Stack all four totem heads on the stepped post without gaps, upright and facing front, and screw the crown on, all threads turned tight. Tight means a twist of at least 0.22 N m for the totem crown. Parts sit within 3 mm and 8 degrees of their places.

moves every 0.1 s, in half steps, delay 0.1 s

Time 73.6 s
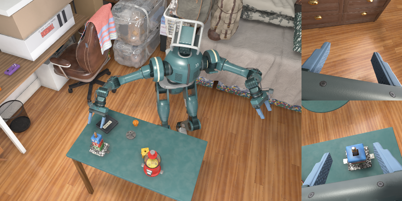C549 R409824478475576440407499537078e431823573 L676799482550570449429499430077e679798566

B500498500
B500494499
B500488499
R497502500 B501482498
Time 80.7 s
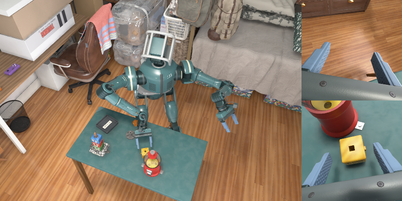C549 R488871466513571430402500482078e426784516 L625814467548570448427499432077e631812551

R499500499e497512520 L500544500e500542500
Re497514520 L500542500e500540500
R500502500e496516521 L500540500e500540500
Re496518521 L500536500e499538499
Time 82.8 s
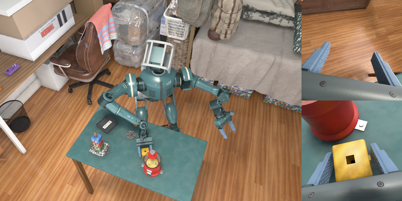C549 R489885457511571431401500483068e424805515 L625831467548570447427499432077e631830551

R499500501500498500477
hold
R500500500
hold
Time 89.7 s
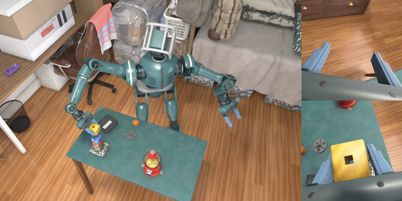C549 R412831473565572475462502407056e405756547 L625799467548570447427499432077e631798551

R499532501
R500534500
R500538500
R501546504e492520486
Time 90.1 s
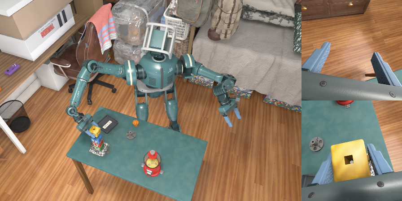C549 R412837472564572475462501407056e403759546 L625799467548570447427499432077e631798551

R500544503
R501534504 L501500501
R500526503
hold
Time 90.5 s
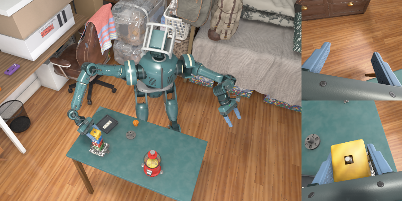C549 R412845472564572475462501407056e401763544 L625799467548570448427499432077e631798551

hold
hold
R501508504503500500522
hold
hold
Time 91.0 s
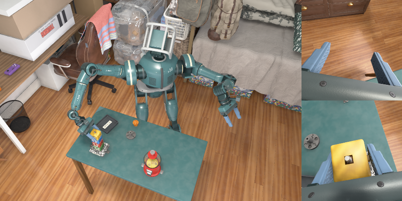C549 R412846472565572474462500407057e401764544 L625799467548570447427499432077e631798551

hold
hold
hold
hold
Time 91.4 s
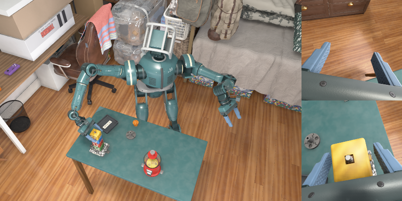C549 R412847473565572475462502407078e401764543 L625799467548570448427499432077e631798551

hold
R491490503
R483480506
R472466508
R465458513
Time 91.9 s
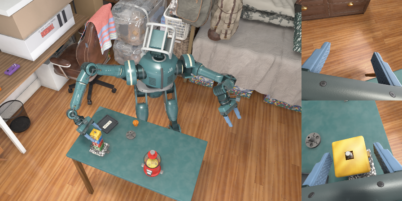C549 R410844473565572475462502407078e400763544 L625799467548570447427499432077e631798551

R467464513e503488511
R476474510
R490486504
R496494501
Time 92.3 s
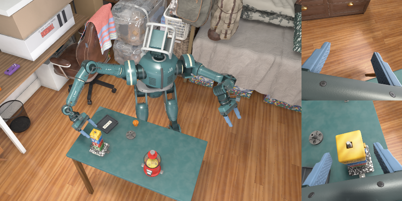C549 R404837476565572475462502407078e401761547 L625799467548570447427499432077e631798551

hold
R500502500
hold
hold
B500500498
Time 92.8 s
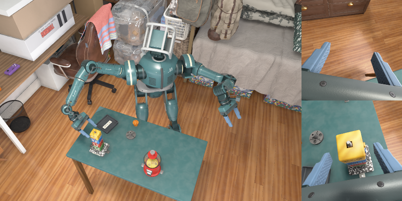C549 R404837476565572475462502407078e401761547 L625799467548570447427499432077e631798551

B501500492
B501500483
B502500473
B502500463
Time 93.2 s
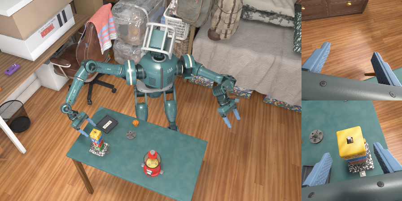C549 R401837478564572474460502408078e399761549 L622799464547570446425499434077e630798548

B503500455
B504500447
B505501440
B505501433
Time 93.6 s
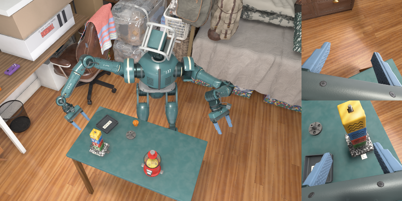C549 R387837491560572466449502414078e394761562 L604799451540570441418499443077e623798533

B505500427
B505499423
B506500419
B506500416
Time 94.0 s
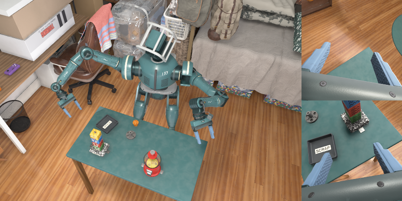C549 R367837517552572454433502426078e389761585 L572799433527570434408499462077e607798509

B506500414
B506500414
B506500415
B506500416
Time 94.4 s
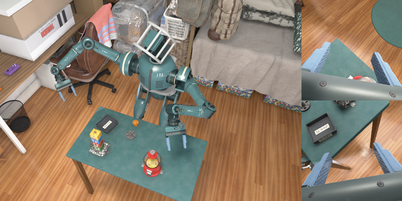C549 R351837552539572443417502445078e389761613 L530799421510570430401499485077e582798486

B506500419
B506500423
B505500428
B505500433
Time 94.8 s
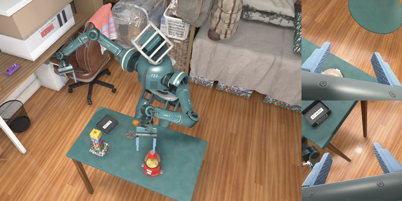C549 R345837589525572435406502466078e396761639 L487799419493570429400499509077e554798471

B504500440
B504500447
B503500455
B503500463
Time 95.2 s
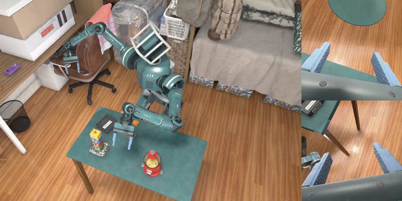C549 R346837617513572432401502483078e404761657 L455799424481570432404499526077e530798463

B502500473
B501500482
hold
hold
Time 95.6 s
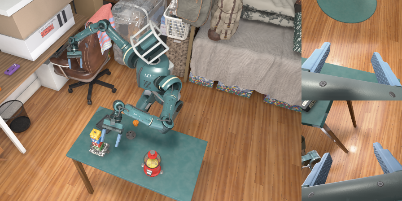C549 R348837630507572431400502491078e410761665 L441799429475570433406499534077e518798461

hold
hold
hold
L501508504503496500500
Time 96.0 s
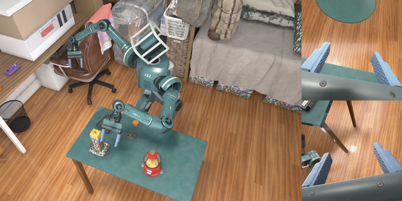C549 R348837630507572431400502492078e410761665 L440799429475570434406499535077e518798461

L507520510506490497500
L514546526510480496500
L520572540516474496500e497516500
L524590552518470496500e504510499
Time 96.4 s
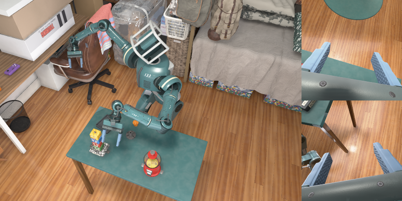C549 R348837630507572431400502492078e410761665 L442805433482574435403499525077e517799462

L527596555521468496500e510496499
L528598560523468497500e510490499
L528598562521468499487e510492499
L526594567520470500500e510490499
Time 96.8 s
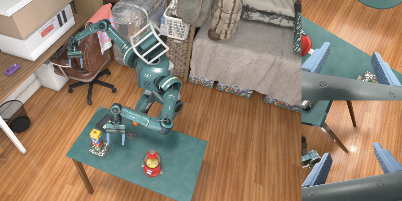C549 R348837630507572431400502492078e410761665 L447825445498583445400499503077e519800461

L526592569521470502500e503492500
L525586574524468502500e503490500
L524582578524468504500e497506500
L522572582523468506500e494524500
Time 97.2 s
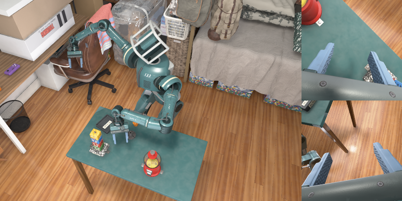C549 R348837630507572431400502492078e410761665 L452844460508591458402499481064e520798461

L522564588523468506500e494532500
L521552595521468507500e494528500
L521538601521468507500e493524501
L523530606520466509500e493522501
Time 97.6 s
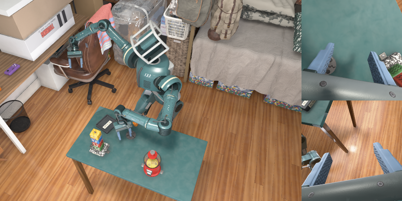C549 R348837630507572431400502492078e410761665 L457856478511596474409499459064e519803461

L525526608517466509500e489522503
L529524609515466510500e486522506
L532524609514464509500e483522506
L530526605513464510500
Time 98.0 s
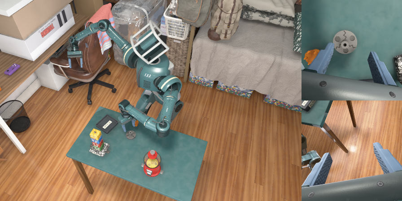C549 R348837630507572431400502492078e410761665 L462861501509599488421499438064e516808462

L530530602513464510500
L528532594511464511500
L525536582510466510500
L517534557508474509500
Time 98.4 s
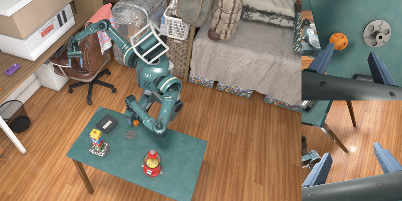C549 R348837630507572431400502492078e410761665 L468867521503600497440500420064e512814463

L508528531506484506500
L503516511503492503500
hold
hold
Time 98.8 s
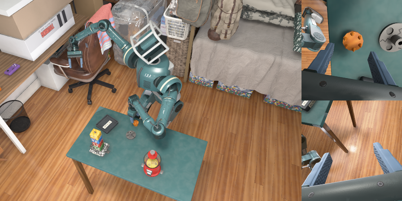C549 R348837630507572431400502492078e410761665 L469872527500600500448500414064e510819465

L503516497500498500500
L504534496500496500500
L506554494500494500500
L504562496500494500492
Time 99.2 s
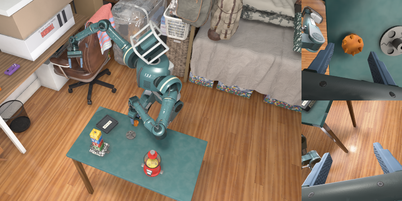C549 R348837630507572431400502492078e410761665 L470877527500600500450500413064e511821465

L503556497500496500500
L501540499
L500520500
L500506500
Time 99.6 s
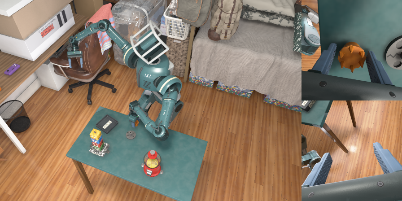C549 R348837630507572431400502492078e410761665 L470887526500600500452500412056e514826466

hold
L500500500500500500477
hold
hold
hold
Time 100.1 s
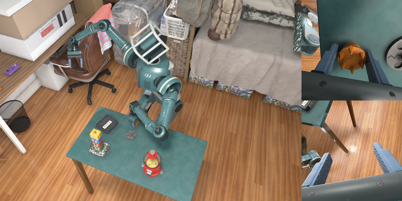C549 R348837630507572431400502492078e410761665 L470887526500600500452500412046e514827466

hold
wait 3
L500486500
L499468499
L496444496500496500500
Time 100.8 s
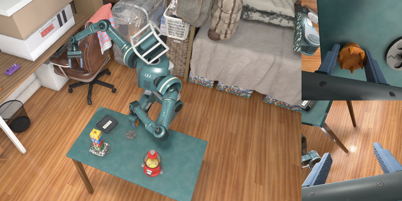C549 R348837630507572431400502492078e410761665 L470887526500600500452500412044e514827466

L490426493500488500500e490458493
L476412484500480500500e486446491
L461408474500474500500e484450496
L448410467500468500500e480452500
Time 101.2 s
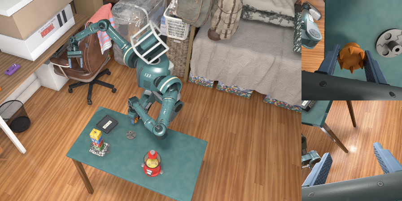C549 R348837630507572431400502492078e410761665 L468872524500600500459500409044e512819464

L441416463500466500500
L438420460500464500500
L438420460500464500500
L435422460500462500500
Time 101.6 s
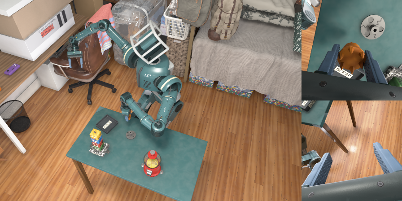C549 R348837630507572431400502492078e410761665 L457854517500600500482500402044e508809464

L434424459499462499500e472444511
L432432451497464500500e477436511
L427442443499464501500e473448515
L425456436499464501500
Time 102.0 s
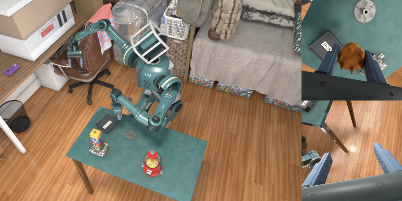C549 R348837630507572431400502492078e410761665 L443838508501600500508500400044e503798466

L423466430499466501500
L423476427499466501500
L420480425499468501500
L420484425499468501500
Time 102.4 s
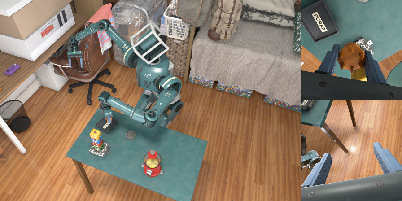C549 R348837630507572431400502492078e410761665 L428831494501600501533500406044e496794470

L420488425499468501500
L426492427499466501500
L431496433496468501500
L452502452496476501500
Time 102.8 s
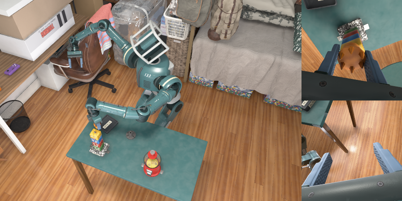C549 R348837630507572431400502492078e410761665 L412828478501600501554501416044e484791478

L473506473499484501500
L490506487499490501500
hold
hold
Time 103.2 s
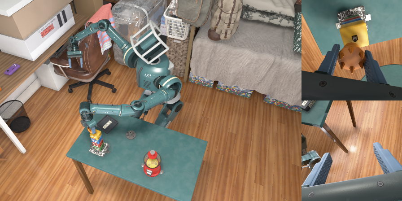C549 R348837630507572431400502492078e410761665 L405828471500600500565500424044e477790485

hold
L506504503
L510508507500502500500e516500485
L514510509
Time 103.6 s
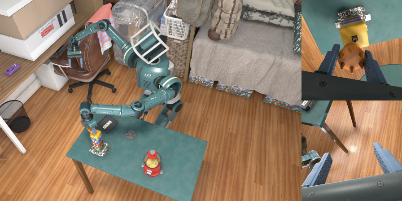C549 R348837630507572431400502492078e410761665 L406829472500600500565500424044e477790485

L514508509
L513508507
L510510507
L506510503
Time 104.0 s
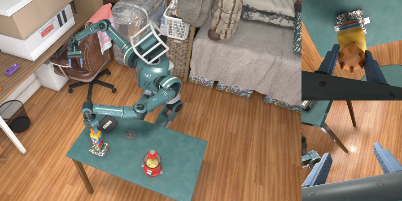C549 R348837630507572431400502492078e410761665 L408831473500600500565500424044e481791481

L501510501501502499500
L500510500500516500500
L500512500500530500500
L500514500501538499500
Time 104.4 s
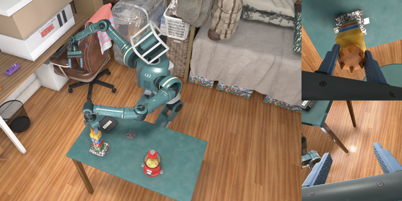C549 R348837630507572431400502492078e410761665 L409832473500600499559500420044e482792480

L500510500501540499500
L500506500500540500500
L500504503500536500500
L500504503500524500500
